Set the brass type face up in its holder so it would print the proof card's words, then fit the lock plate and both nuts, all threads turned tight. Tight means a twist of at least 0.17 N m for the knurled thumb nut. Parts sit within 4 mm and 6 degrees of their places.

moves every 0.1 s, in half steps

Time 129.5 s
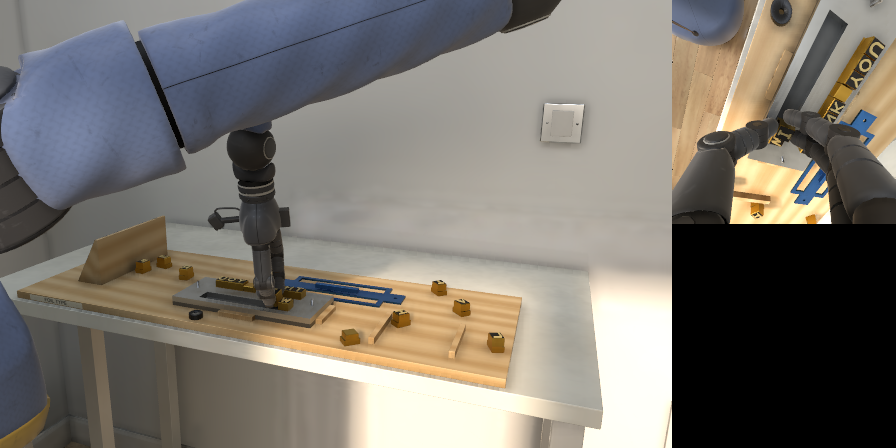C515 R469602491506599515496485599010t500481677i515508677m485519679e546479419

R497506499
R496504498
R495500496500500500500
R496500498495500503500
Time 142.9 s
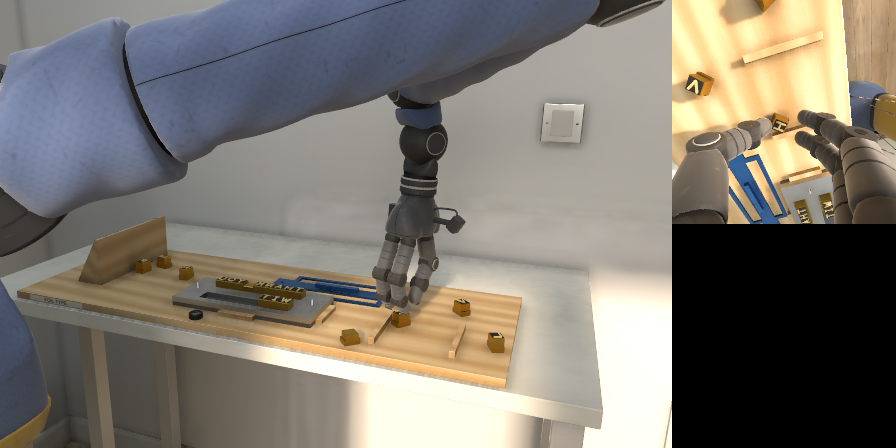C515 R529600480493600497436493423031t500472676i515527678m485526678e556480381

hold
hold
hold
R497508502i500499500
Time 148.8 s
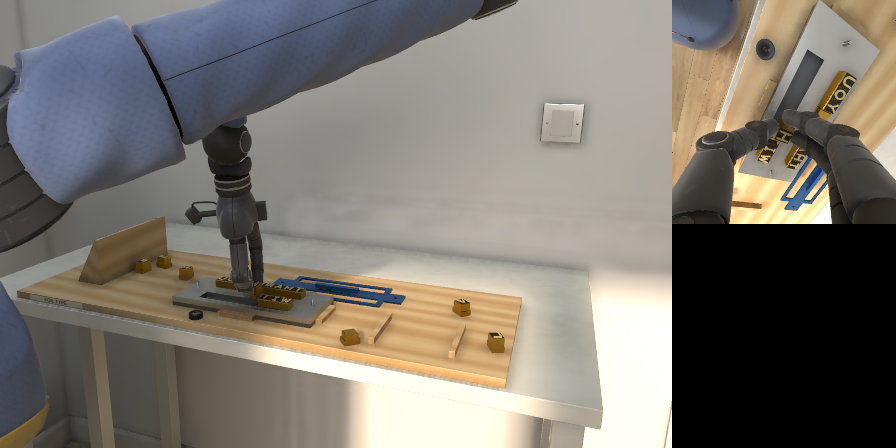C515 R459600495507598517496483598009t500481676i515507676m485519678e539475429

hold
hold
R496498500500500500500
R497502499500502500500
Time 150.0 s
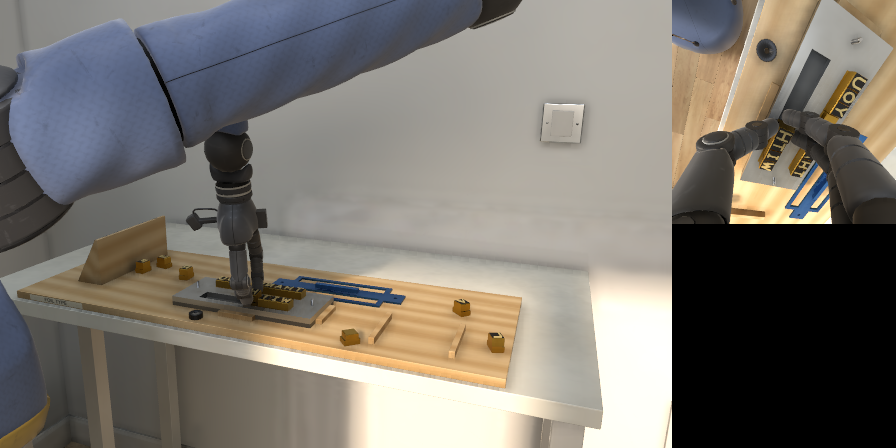C515 R459603494506599514497486599009t500482676i515507676m485520678e539477431

R499502503487500505500
R501500502490500503500
R501500502494500501500
hold
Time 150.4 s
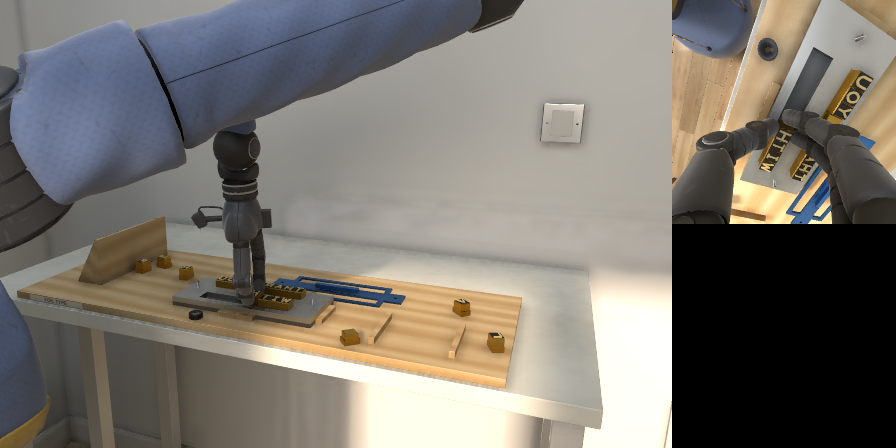C515 R459604495503600506498494600009t500482676i515507676m485519678e539478432

hold
R497498499500500500500
hold
Rt500502500m500495499
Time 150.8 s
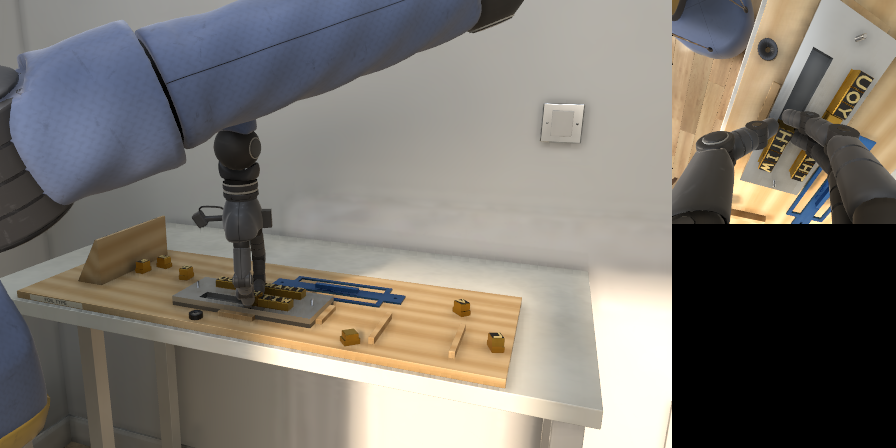C515 R459604495503600506498494600009t500482676i515507676m485519678e539478432

Rt500501500m500498500
Rt500499500i500501500m500501500
R497500499t500498500i500503500m500502500
R497498499t500496500i500504500m500503499e499498498
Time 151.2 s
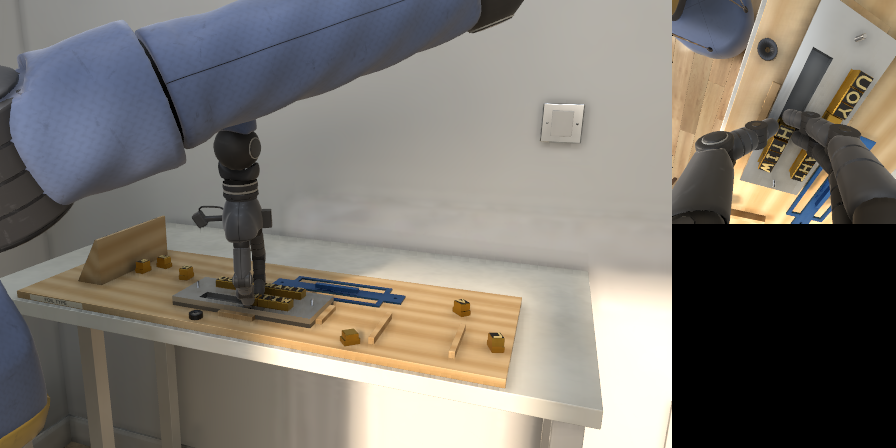C515 R459604495503600506498494600010t500481676i515507676m485521678e539478432

R499488498t500494500i500505500m500504499
R504478495500498500500t500489501i500516501m500507500
R516474484500490500500t500494500i500515501m500504500
R534476471500482500500t500497500i500512501m500501500
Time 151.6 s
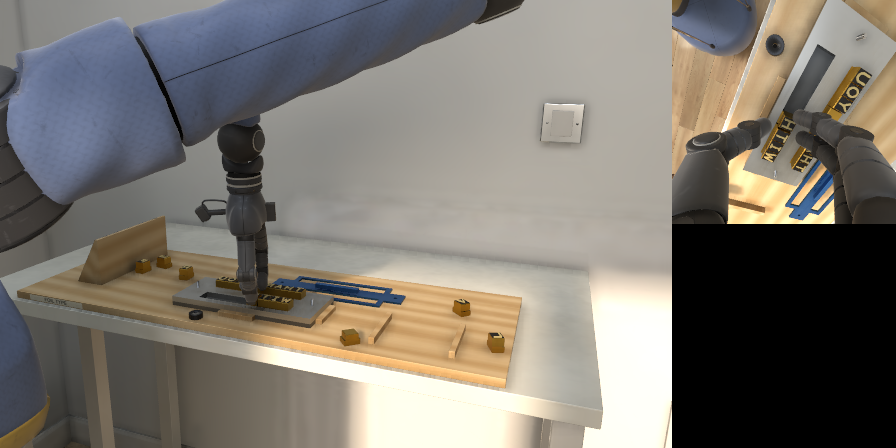C515 R461601493503600506494494600029t500472676i515521677m485527678e540476428

R560484456500474500500e545506410
R580492442500466500500e553516384
R592498431498458501500e557528366
R599498427498456501500e554536354
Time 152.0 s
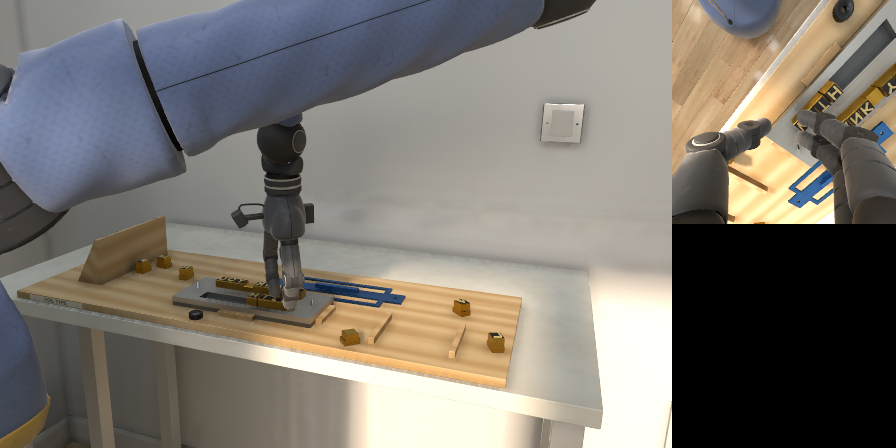C515 R478599482500600507470494595031t500472676i515526678m485527678e551479405

R599498427500456500500e544542352
R596498431499456498500e535544360
R578498444499464498500e524540385
R560498456497472499500e514532416
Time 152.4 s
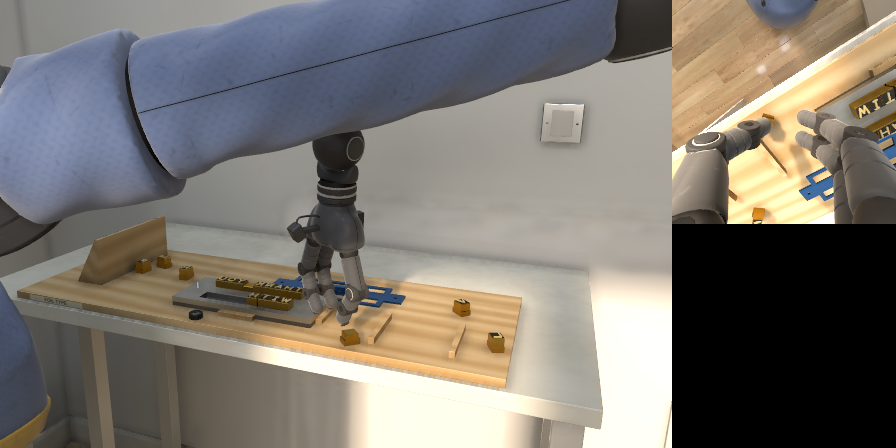C515 R498599468498600507443493582031t500472676i515526678m485526678e558487375

R535502473497482499500e508522449
R517506486499492498500
R504506495
hold
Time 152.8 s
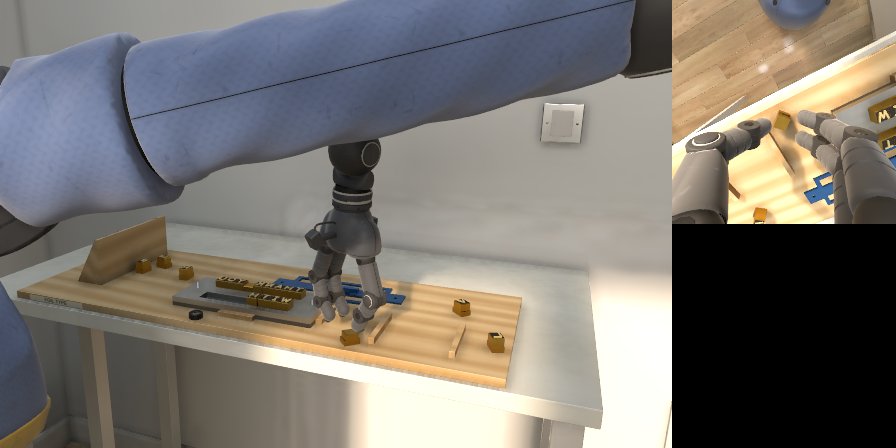C515 R503600464497600506436493577031t500472676i515526678m485526678e559490368

R497498499499500498500
hold
R499496498t500502500i500499500m500499500
R505500501500504500500
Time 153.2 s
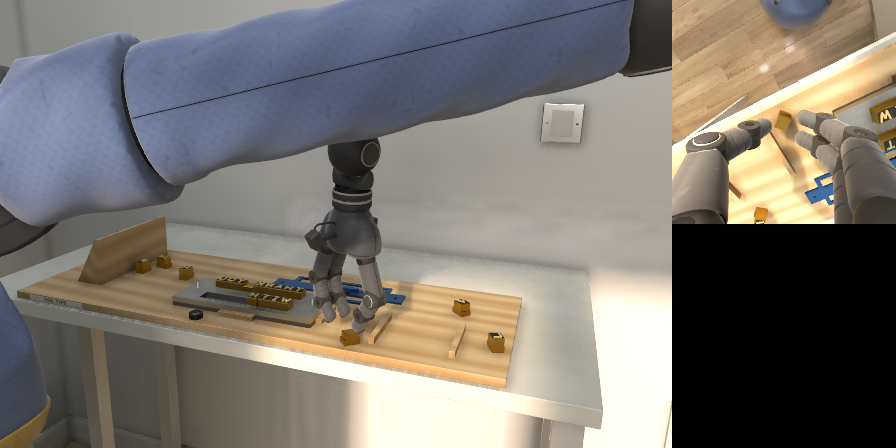C515 R504600464498600506436494577030t500473676i515525678m485526678e559490369

R513506502500508500500t500501500
R512512500t500501500
R504514500
R497516499t500501500
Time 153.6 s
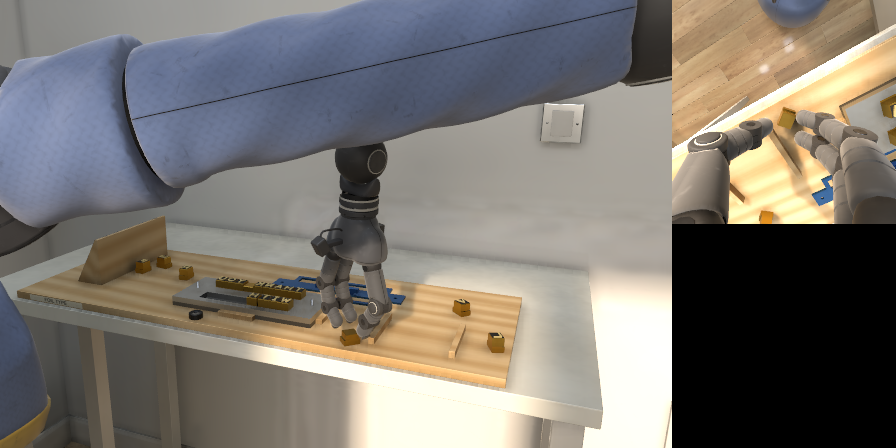C515 R506603464497600506439494579029t500474676i515525677m485526678e560492368

R497520499t500504499i500497500m500497500
R497518499
R497512499t500499501i500500501m500500501
R497504499t500497501
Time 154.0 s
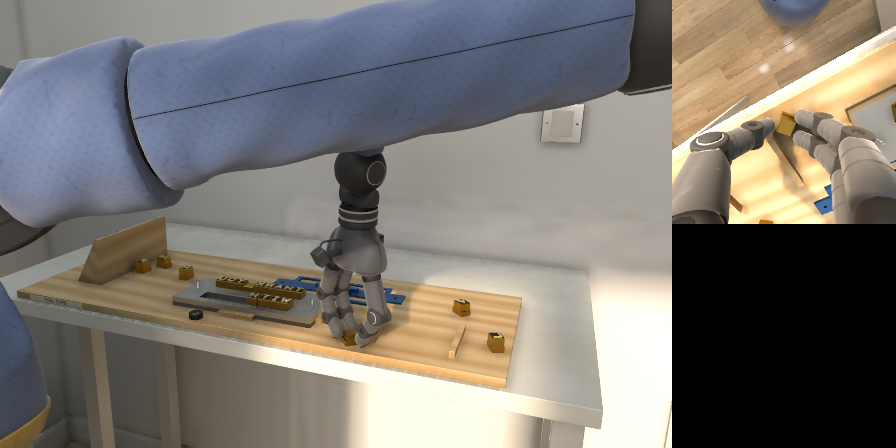C515 R506607464498600506439494579025t500476676i515524678m485524678e560494369

R497500499m500501500
hold
hold
R489496497t500502500i500497500m500498500
R484496496500502500500t500505500i500494500m500496500
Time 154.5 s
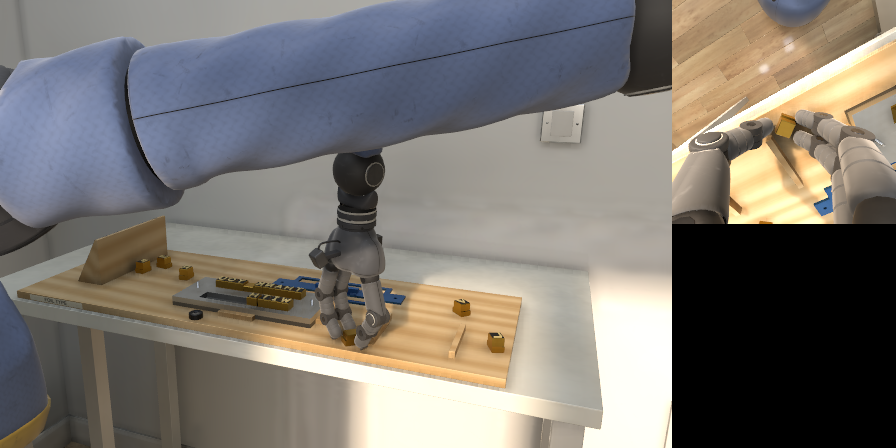C515 R505608464498600506439494579025t500475676i515523678m485524678e560494369

R488496495m500496500
Rt500505500i500494499m500495500
Rt500505500i500494499m500496500
Rt500505500i500495500m500495500
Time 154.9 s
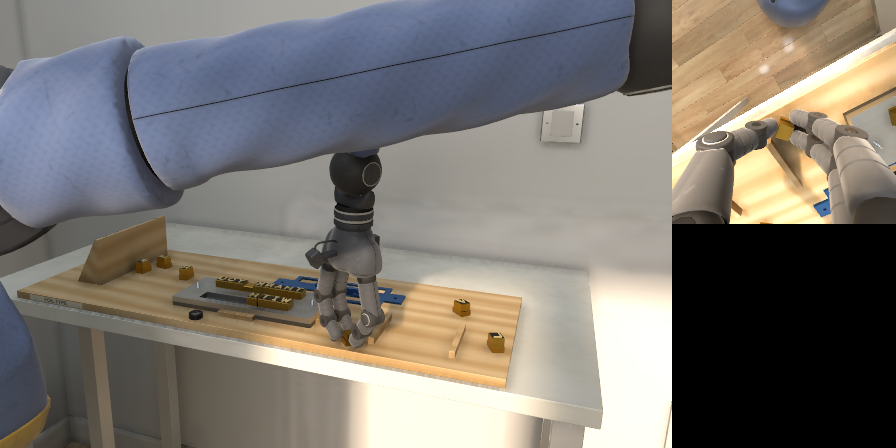C515 R504607464498600506439494579014t500481677i515516678m485519678e560494370

Rt500499500i500496500m500499500
Rt500499500i500496500m500501500
R496498500i500495500
Ri500495500
Ri500495500
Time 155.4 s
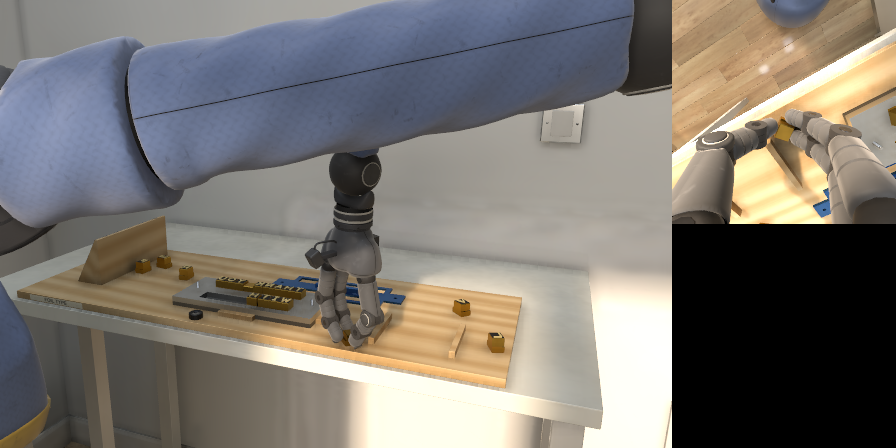C515 R504607464498600506439494579012t500480677i515510678m485519678e560494370

Rt500503499i500500499m500497499
Rt500506498i500499499m500495499
Rt500504498i500501499m500496499
Rt500504499i500499500m500496499
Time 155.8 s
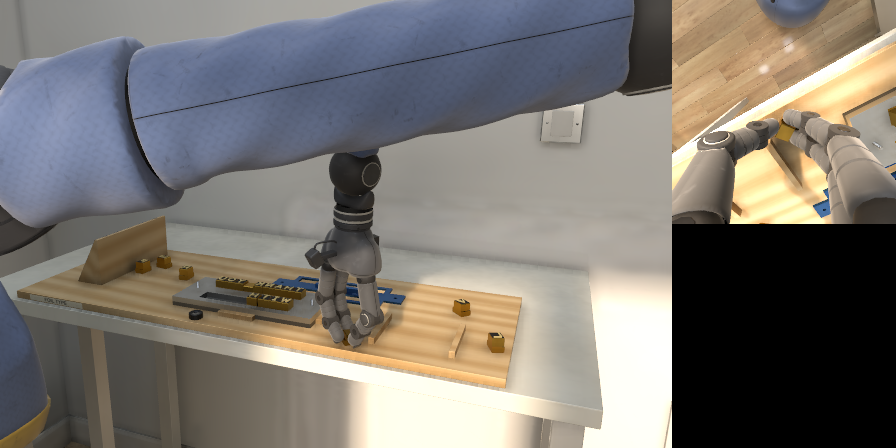C515 R504608464498600506439494579008t500483676i515508677m485519678e560494370

hold
hold
Rm500495499
Rt500504499
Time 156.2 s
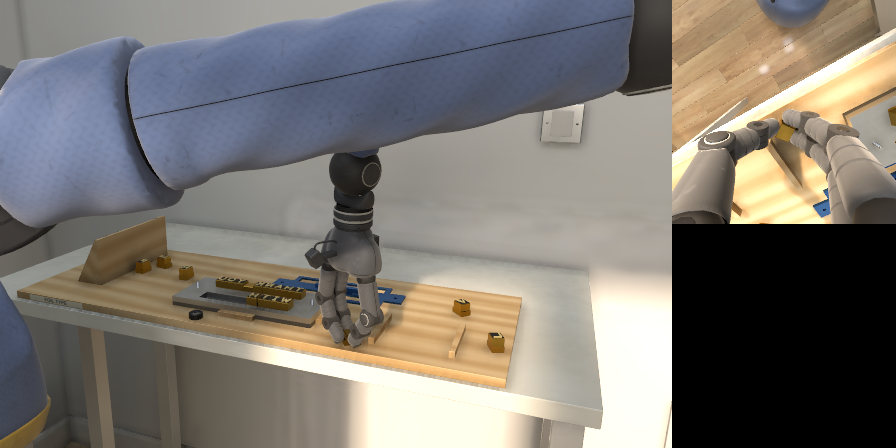C515 R504607464498600506439494579008t500483676i515507677m485519678e560494370

R497494499i500499499m500494498
R497486499502498499500e498494492
R496478500502494499500
R490474503500482500500t500505498i500499500
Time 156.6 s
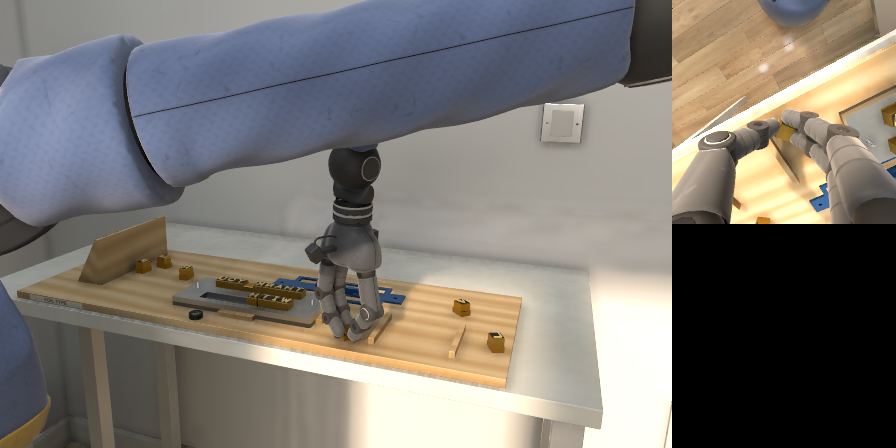C515 R504605464498600507437493577007t500483677i515506676m485518678e560492369

R485478506499468498500m500494498
R478486510499450498500m500493498
R473494513500434500500e495490524
R470496515500426500500e495488528
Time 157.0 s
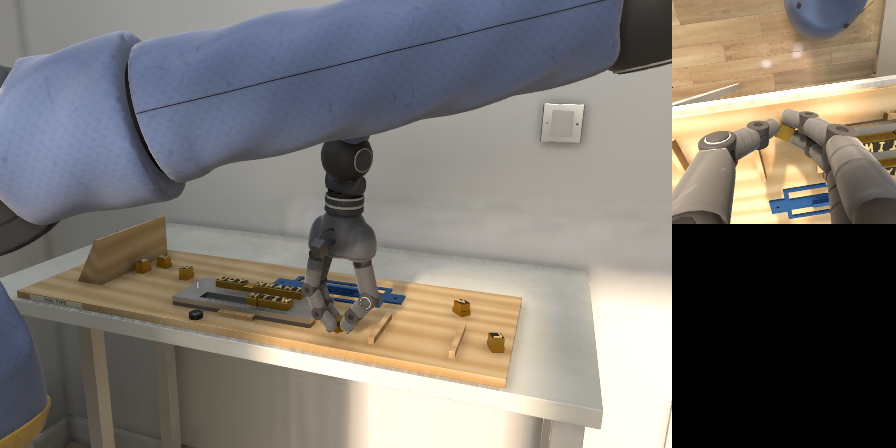C515 R499603466496600505411494546006t500483676i515505676m485518678e559490373

R470496515500426500500e496490530
R475500512500440500500e496494525
R482504508500458500500
R488508503500476500500
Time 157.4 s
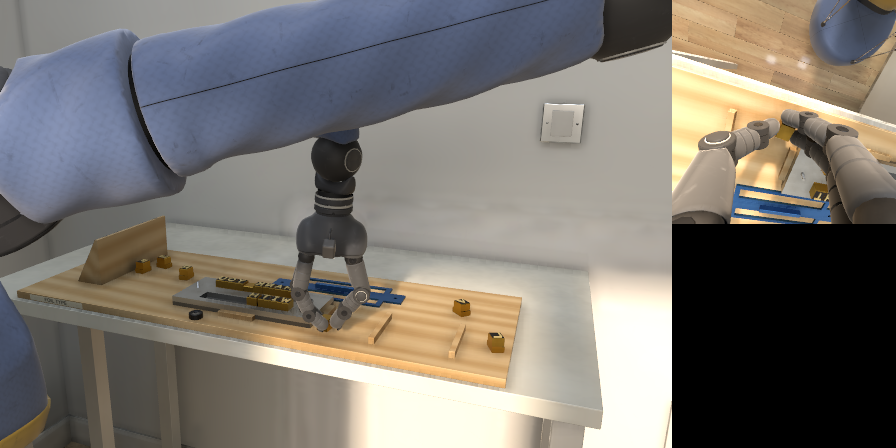C515 R495604469494600503400494508006t500483676i515505676m485518678e558487380

R493510500501488502500
R496506500
R497500499500500500500
hold
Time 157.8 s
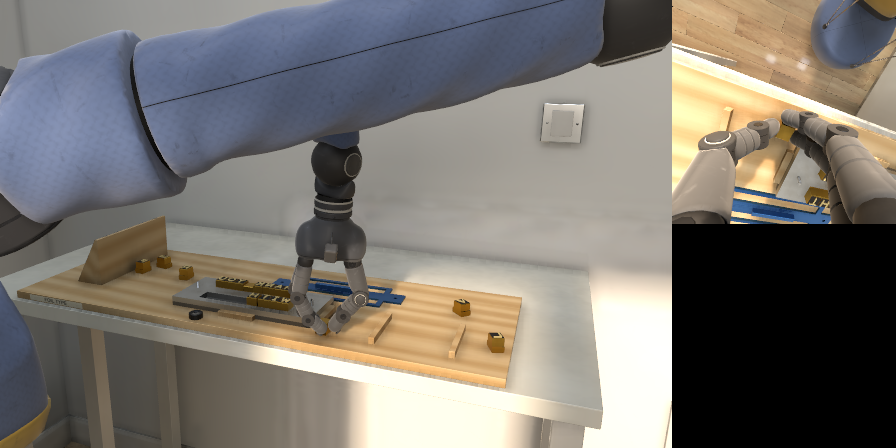C515 R495605469494600503400494505006t500483676i515505676m485518678e558488381

hold
R499504498500502500500
R499508498500504500500
R499508498
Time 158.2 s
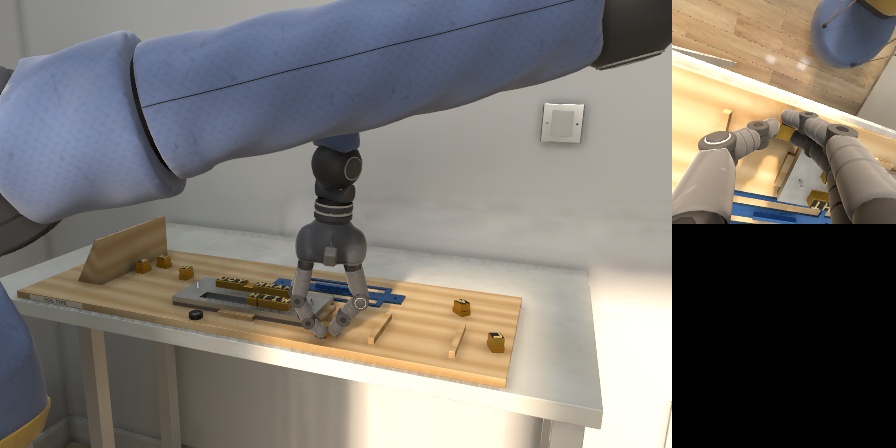C515 R495607469494600503400493507006t500483676i515505676m485518678e558489381

R497504499
R497500499
hold
hold
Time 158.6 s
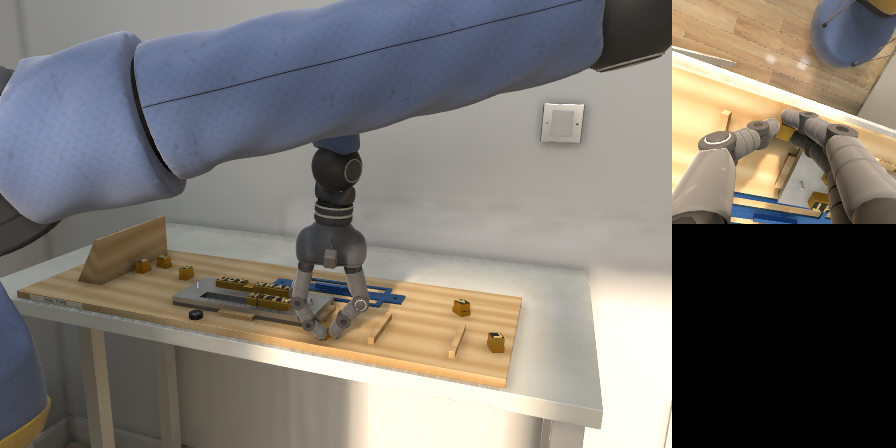C515 R495608469494600503400494507006t500483676i515505676m485518678e558489381

Rt500504499m500495498
R497498499500502500500t500501500m500498500
Rt500499500i500501500m500501500
R497496499t500498500i500503500m500502500
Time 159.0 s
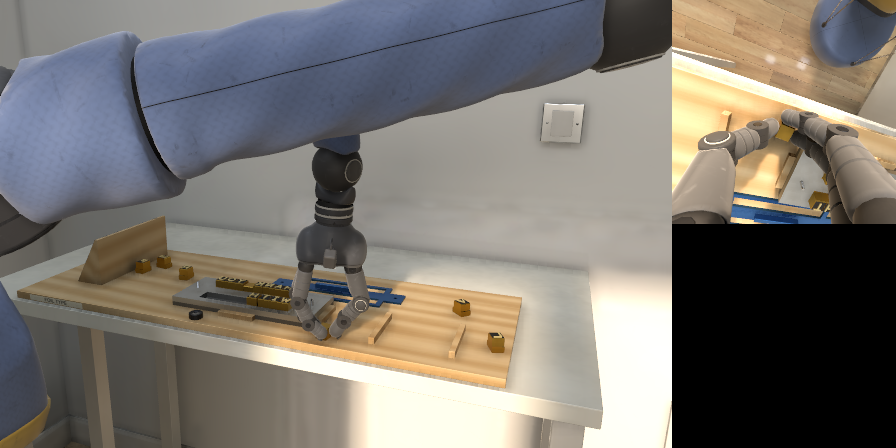C515 R495608469494600503401493508007t500482677i515506676m485519679e558489381

R497488499t500497500i500504500m500503500
R497478499499496498500t500496500i500505500m500504500
R496466500499488498500t500491500i500517501m500509500
R495462503500478500500t500493500i500516502m500505500e495480496
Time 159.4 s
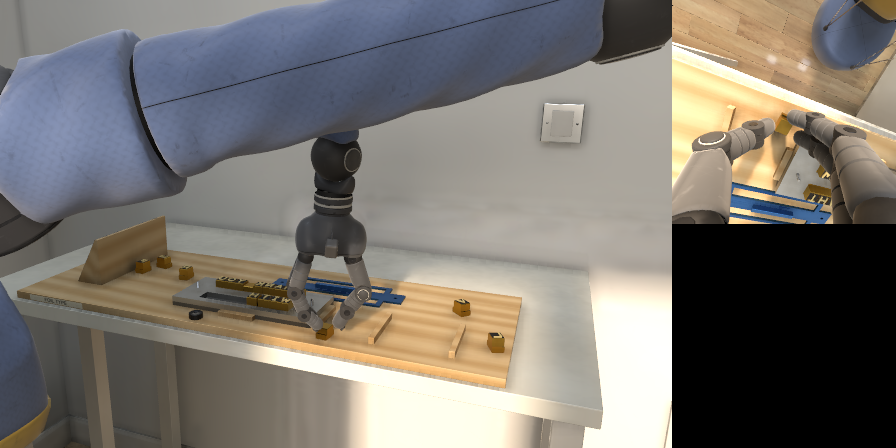C515 R495603469494600502400494502024t500475677i515517677m485526679e558488381

R494472506498462501500i500513501m500503499
R495484507497446499500
R493494511496434498500t500499500i500503500
R494496513496428498500e488482539
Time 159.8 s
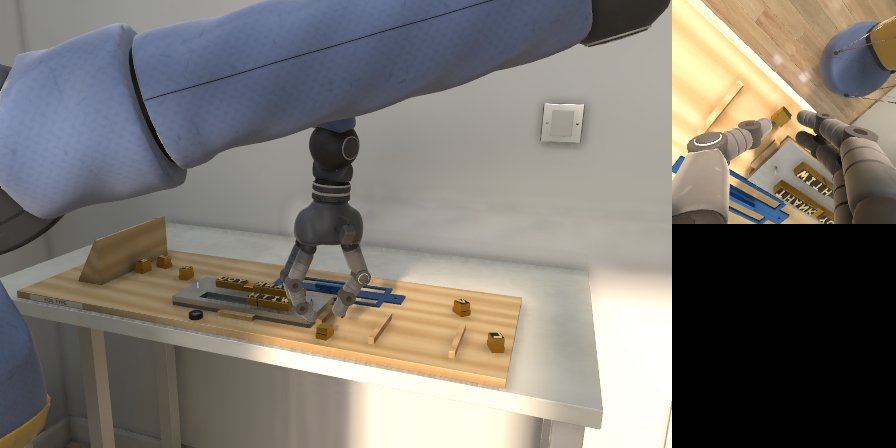C515 R494600471494600498408494461032t500472677i515526678m485527678e556484385

R493496511496434498500e488480535
R492496507496446498500e491486528
R495498503499462498500e494492517
R497498502500478500500
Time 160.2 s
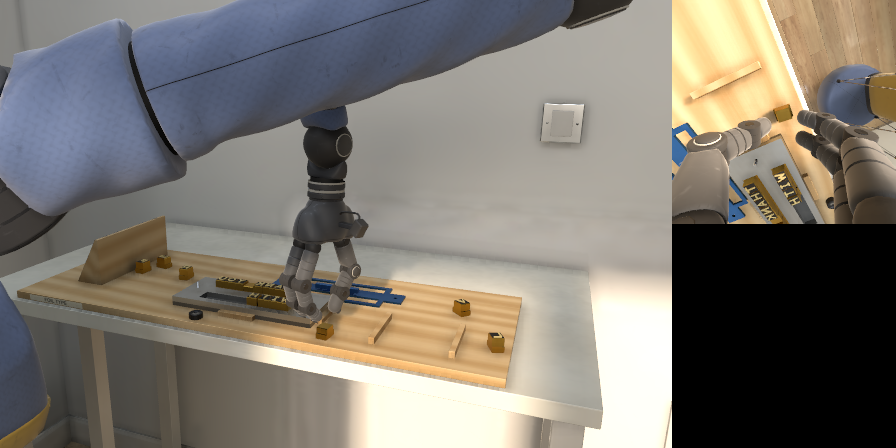C515 R493600472497600494428494431032t500472677i515526678m485527678e554479392

R497496499500490500500
R497498499
hold
hold
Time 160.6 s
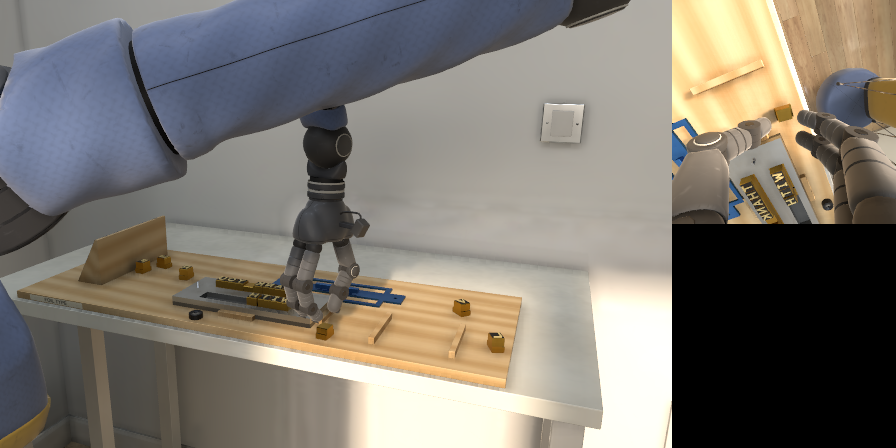C515 R493600472497600494430494429032t500472677i515526678m485527678e554479393

R497508499t500502500i500498500m500498500
R496520498499504498500t500504499
R498526497t500502500
R497524499t500503499i500499500m500499500
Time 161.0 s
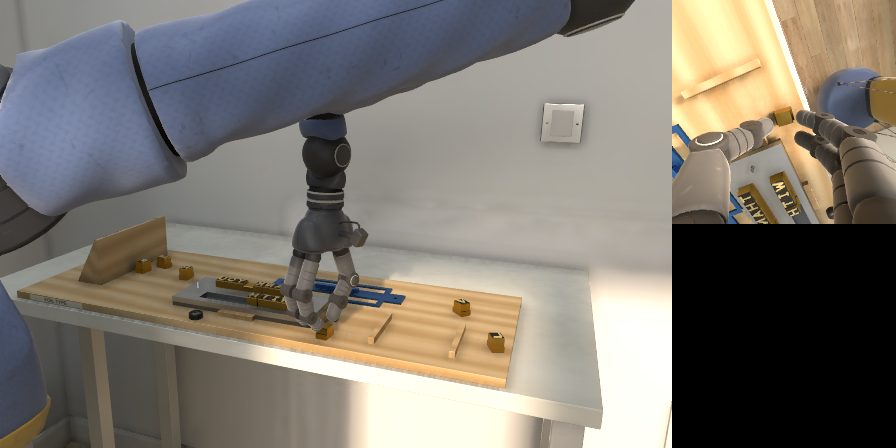C515 R493605472497600494428494431028t500475676i515524678m485525678e554481394

R497518499t500499500
R497510499
R497502499
hold
hold
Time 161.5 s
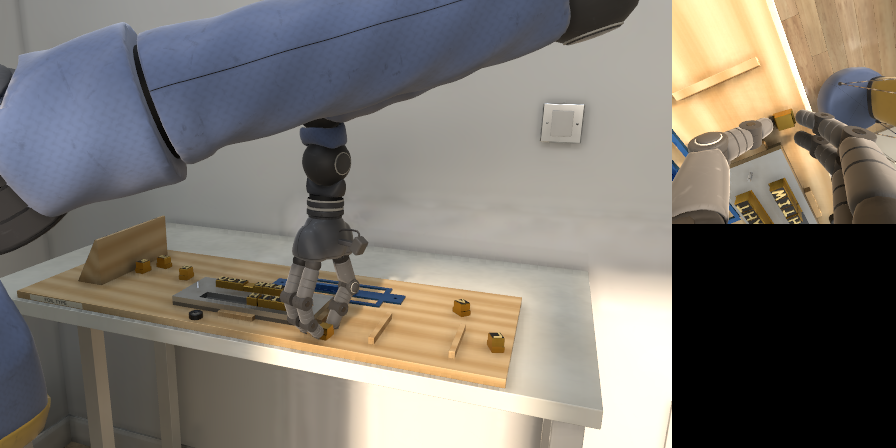C515 R493607472497600494428494431028t500474676i515524678m485525678e554483395

Rt500504500i500496500m500496500
hold
Rt500504500i500496500m500496500
Rt500504500i500496500m500496500
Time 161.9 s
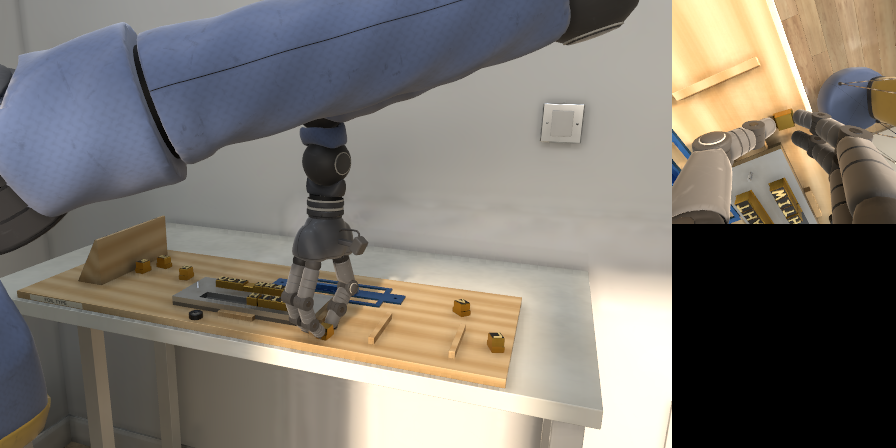C515 R493607472497600494428494431020t500478676i515520678m485521678e554483395

Rt500504500i500496500m500496500
Rt500504500i500499500m500496500
Rt500499500i500501500m500496500
Rm500496500
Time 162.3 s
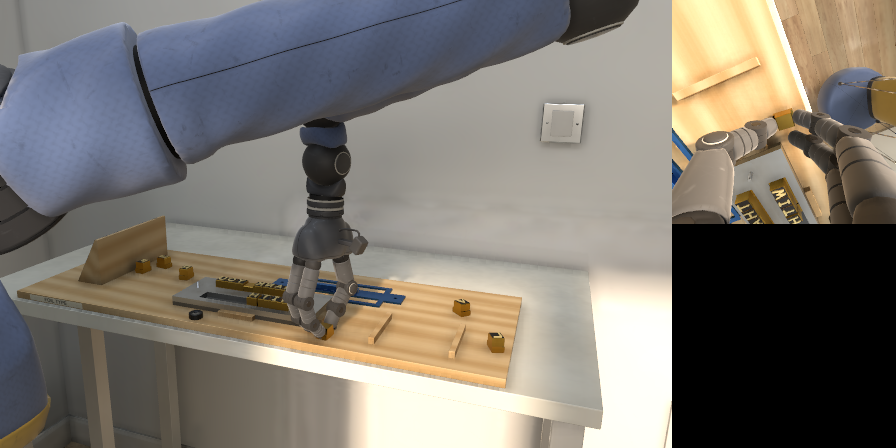C515 R493607472497600494428494431016t500480677i515520678m485516678e554483395

Rm500496500
Rm500496500
Rm500496500
Rm500496500
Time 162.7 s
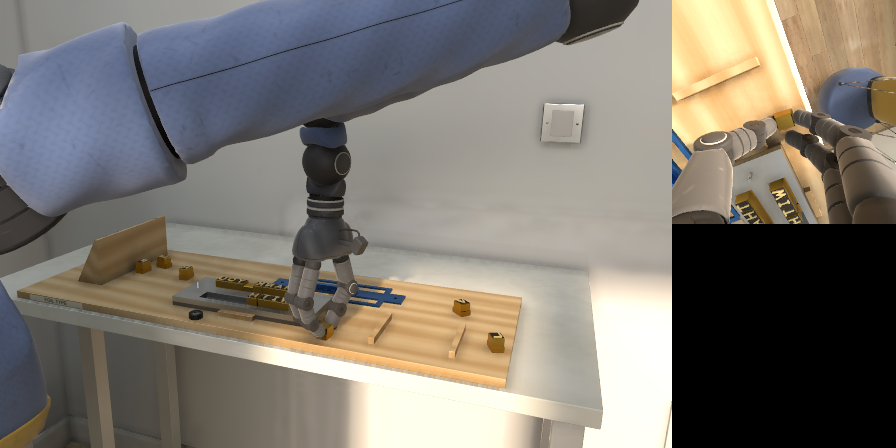C515 R493607472497600494428494431015t500479677i515521678m485512678e554483395

Rm500496500
Ri500499500m500501500
Rt500504499i500497499m500499499
Rt500505499i500495499m500498499
hold
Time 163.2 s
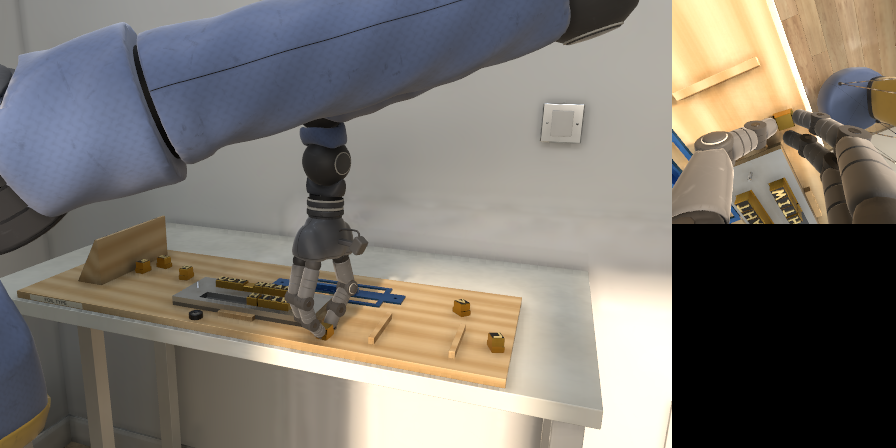C515 R493607472497600494428494431011t500481676i515520678m485509677e554483395

R497496499t500504499
R497488499i500495499m500498500
R497476499
R494458501
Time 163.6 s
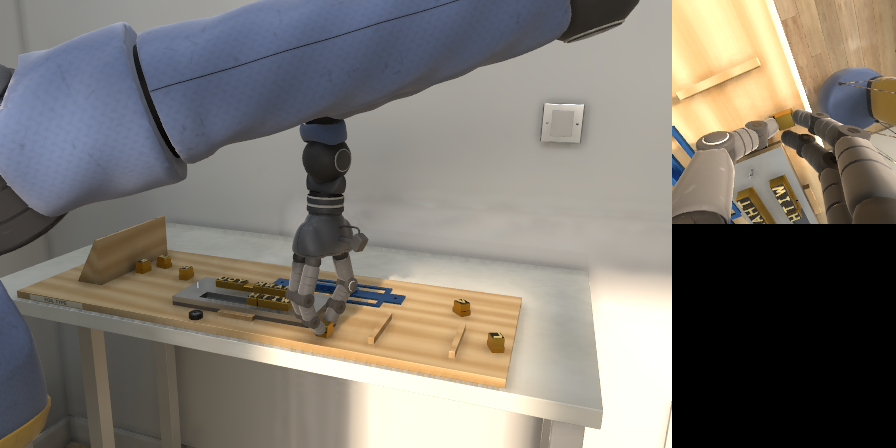C515 R493605472497600494428494431009t500481676i515519679m485507677e554482394

R487448505t500504499i500494498
R472456516498498501500e486474520
R454472533497498502500e479474551
R432488550492496502500e468478590
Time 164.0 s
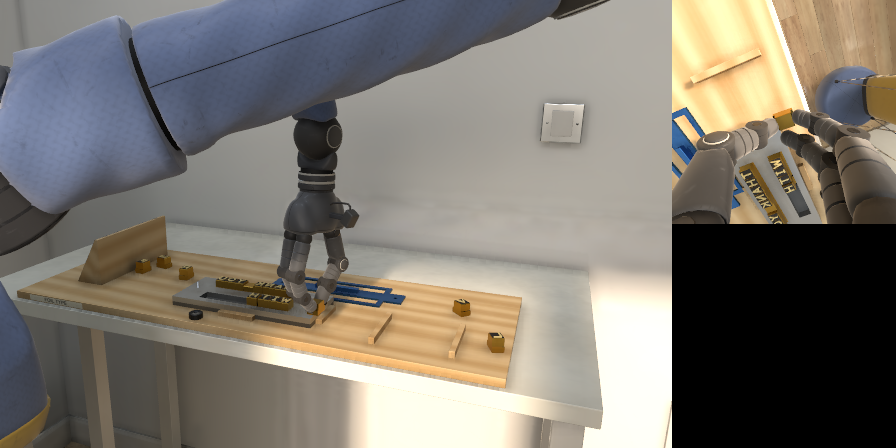C515 R488597476497600493429493430009t500481676i515519678m485506677e551476399

R413496561492496502500e458482612
R400496571492496502500e448486622
R396496571491494505500e444490620
R407496563493494504500e445496605
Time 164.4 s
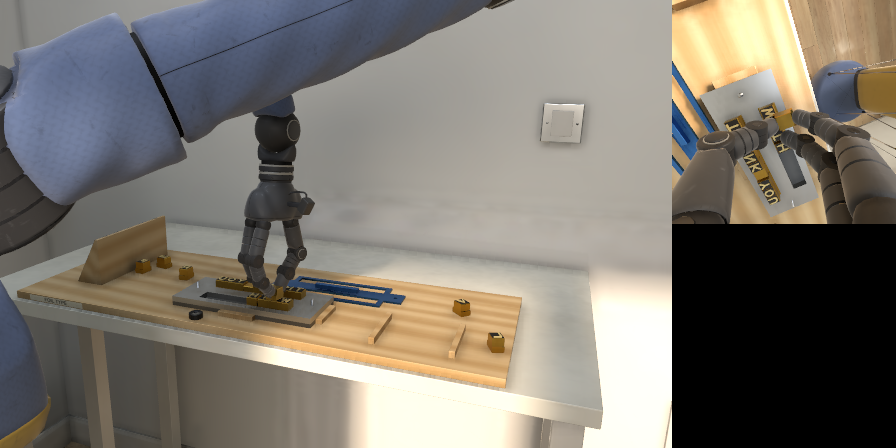C515 R471597488496599487431488428009t500482676i515519678m485506677e539472426

R425498550495496503500e455500581
R448504534497498502500
R469508522
R484514509
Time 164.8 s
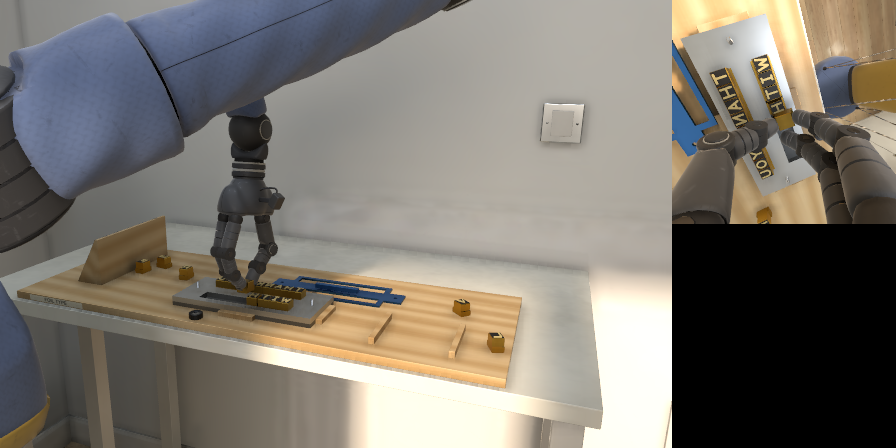C515 R456598498495598482434483427009t500482676i515519678m485506677e531472440

R494514501
R499508498
hold
hold
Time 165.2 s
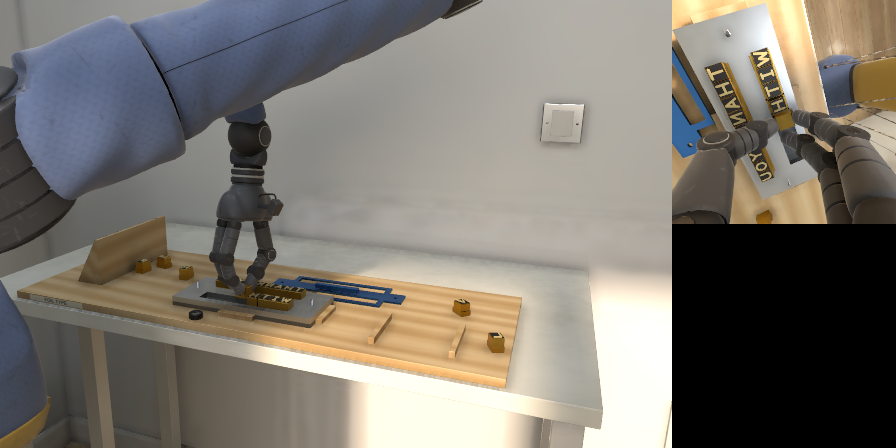C515 R456600499494598483434483427009t500482676i515519678m485506677e531474441

hold
R496502500500496500500
R494506501500494500500
R494508501500494500500
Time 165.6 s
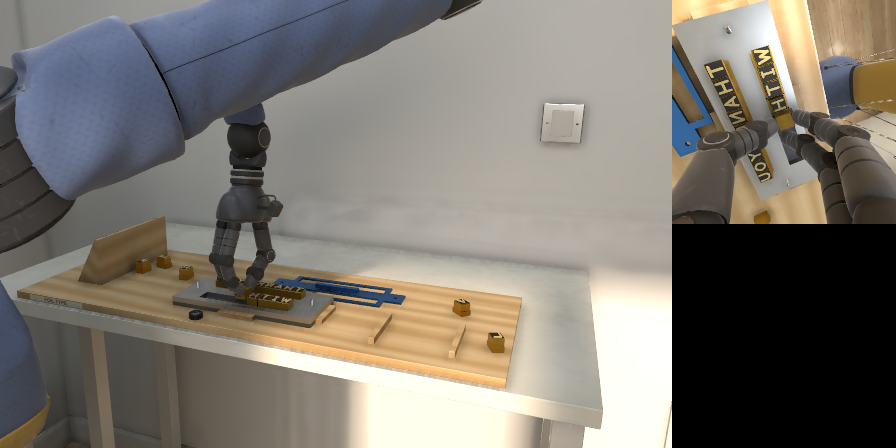C515 R456601499494598483435483426009t500482676i515519678m485506677e531474442

R496506500
R498504501
R499502503
R498500501505500497500
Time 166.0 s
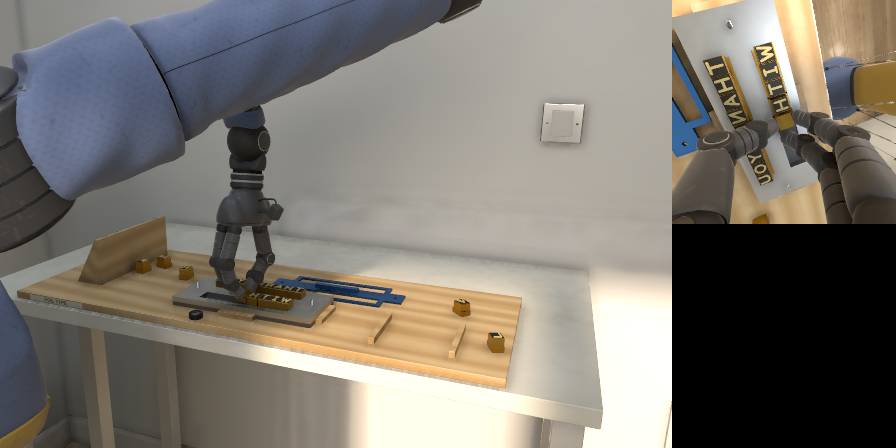C515 R456603499495598482436483425009t500482676i515519678m485506677e531475443

R496500498511500496500
R497500495513500495500
R498500492513500495500
R499500494511500496500
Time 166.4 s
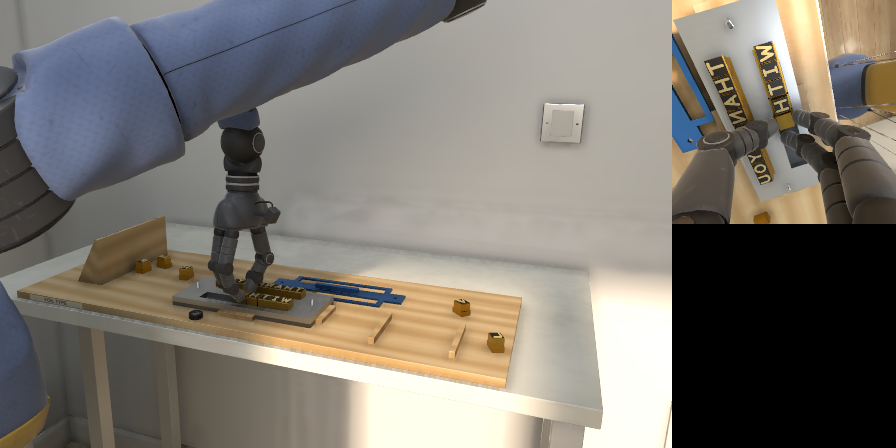C515 R456604499498600491436492424008t500482676i515519679m485506677e532475440

R499500494
hold
R499500498502500499500
hold
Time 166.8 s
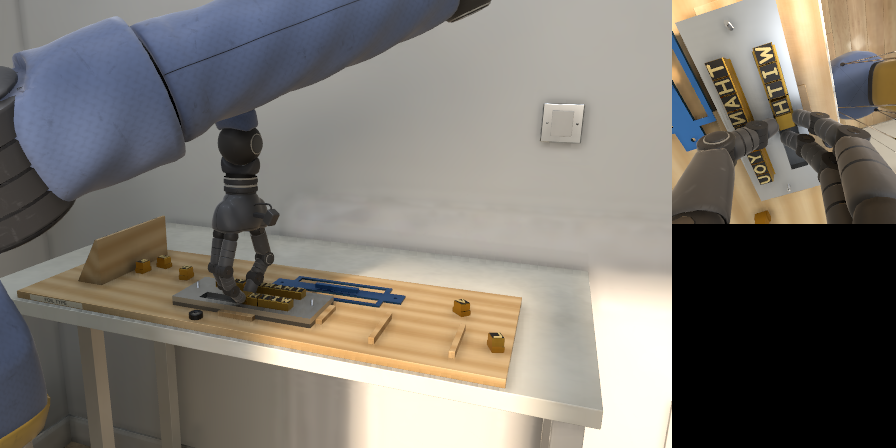C515 R456604499499600494436495424008t500482676i515520679m485506677e533475439

R498498497500500500500
Rt500502499i500495498
R497500499t500501500i500498500
Rt500499500i500501500m500501500
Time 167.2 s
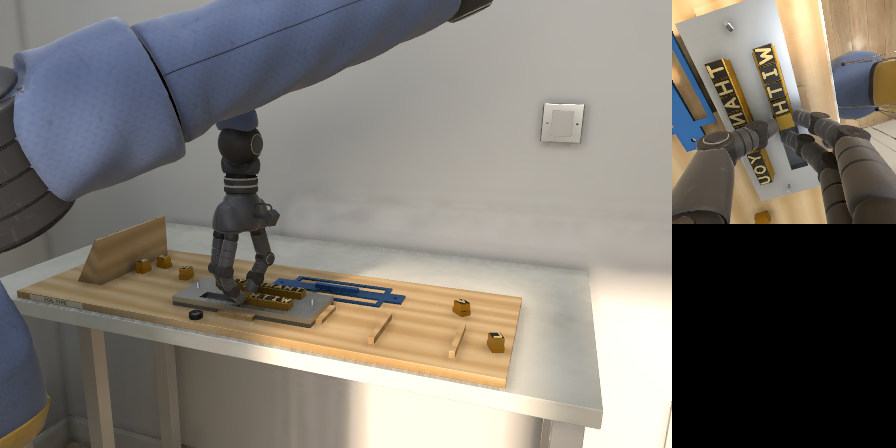C515 R456604499499600494436495424008t500482676i515520679m485506677e533475439

Rt500498500i500502500m500503500
R497498499t500496500i500503499m500504500
R499488498t500495500i500504499m500505500e500492496
R503478498t500488501i500508500m500517501e502484487
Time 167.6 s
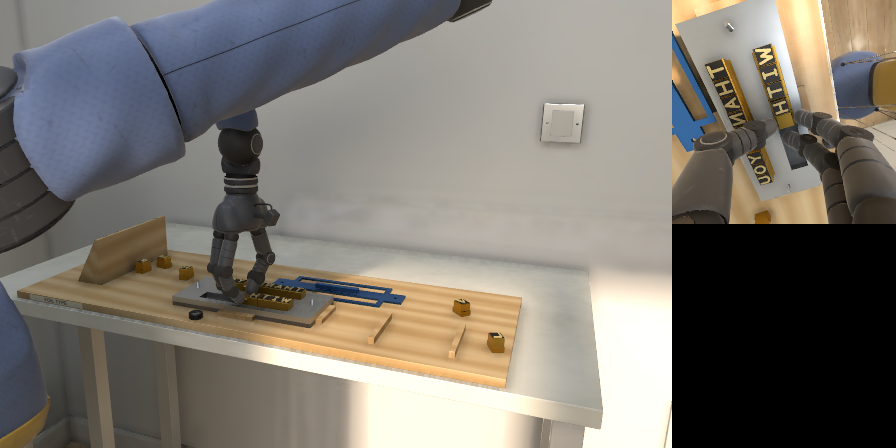C515 R456603498499600494436495424015t500479676i515523678m485510677e533474439

R518472492500498500500t500492501i500504500m500516501
R538474483500496500500t500496500
R566484474500492500500
R589492467500490500500m500502500e544508420
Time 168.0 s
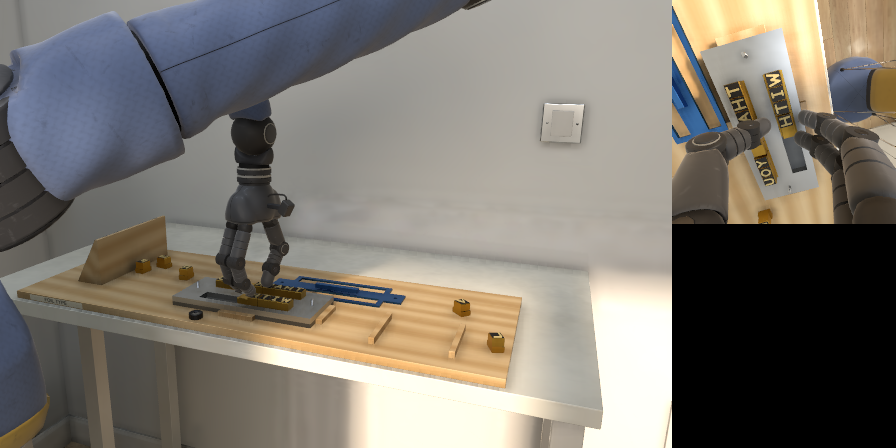C515 R465599495499600494438495421032t500472676i515527678m485525678e538472429

R612496461500488500500e550510402
R622498455500486500500e549516396
R625498453499486498500e548522394
R625498453499486498500e541522395
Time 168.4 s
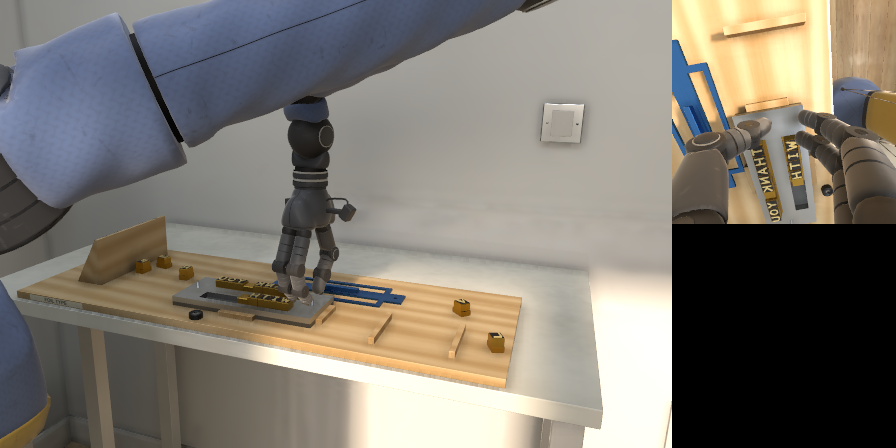C515 R490599487499600494446494416032t500472676i515527678m485526678e548475407

R628496454499484498500e535522397
R630496453499484498500e528522401
R627498452499486498500e523526408
R625496453499486498500e520526415
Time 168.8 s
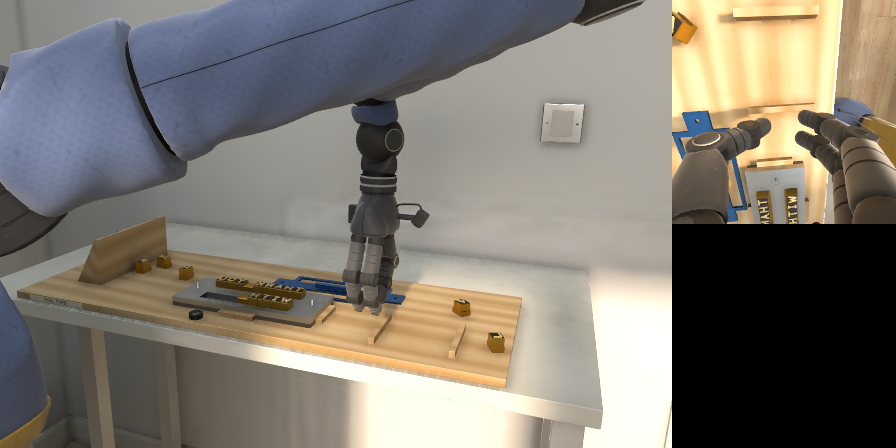C515 R518599477498600494456494410032t500472676i515527678m485526678e555480385

R628496454499486498500e515524422
R628498454498486497500e514528428
R620498456500486496500e509526439
R609496461501488497500e506520450
